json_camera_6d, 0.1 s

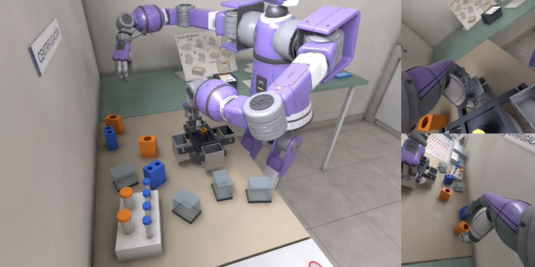R -317 -253 1091, 0 83 56, -10 56 -82, 51, tips 15 14 124, 24 80 125, 7 80 126, -10 40 66. L -21 -42 1025, 2 83 56, 32 52 -79, 45, tips 15 -15 125, 24 -75 125, 6 -75 126, -11 -43 56. Base. Camera 657, 0 -83 -56
{"right": {"position": [-0.317, -0.253, 1.091], "rotation": [0.995, 0.056, -0.084, -0.100, 0.560, -0.822], "gripper": 0.051, "thumb": [0.015, 0.014, 0.124], "index": [0.024, 0.080, 0.125], "middle": [0.007, 0.080, 0.126], "ring": [-0.010, 0.040, 0.066]}, "left": {"position": [-0.021, -0.042, 1.025], "rotation": [0.946, -0.194, 0.260, 0.324, 0.524, -0.787], "gripper": 0.045, "thumb": [0.015, -0.015, 0.125], "index": [0.024, -0.075, 0.125], "middle": [0.006, -0.075, 0.126], "ring": [-0.011, -0.043, 0.056]}, "base": [0.000, 0.000, 0.000]}

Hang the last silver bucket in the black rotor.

{"right": {"position": [-0.316, -0.253, 1.091], "rotation": [0.995, 0.056, -0.084, -0.100, 0.560, -0.822], "gripper": 0.051, "thumb": [0.015, 0.013, 0.124], "index": [0.024, 0.080, 0.125], "middle": [0.007, 0.080, 0.126], "ring": [-0.010, 0.040, 0.066]}, "left": {"position": [-0.021, -0.047, 1.021], "rotation": [0.946, -0.194, 0.260, 0.324, 0.524, -0.788], "gripper": 0.046, "thumb": [0.015, -0.014, 0.125], "index": [0.024, -0.076, 0.125], "middle": [0.006, -0.076, 0.125], "ring": [-0.011, -0.043, 0.056]}, "base": [0.000, 0.000, 0.000]}
